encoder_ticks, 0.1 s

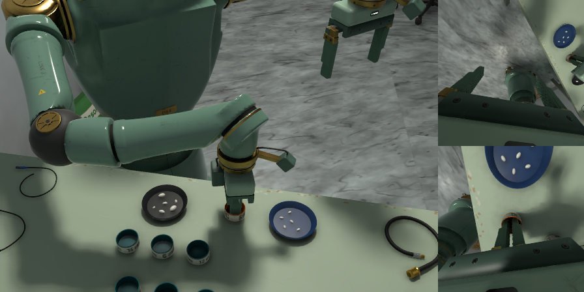R joints 92 12 -78 82 116 -120 42, 558 -26 800, -1 -1 -100, 92 -40 0, 7. L joints 130 50 -91 102 156 -130 101, 510 255 1010, 0 0 -100, 0 -100 0, 110. Torso joints 179. Camera 981 -297 1400, -65 37 -66, 49 87 0
3090,2186,1166,2984,3362,679,2530,7,3528,2622,1012,3212,3820,569,3198,110,179

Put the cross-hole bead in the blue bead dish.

3088,2185,1166,2981,3358,681,2527,9,3528,2622,1012,3212,3820,569,3198,110,179
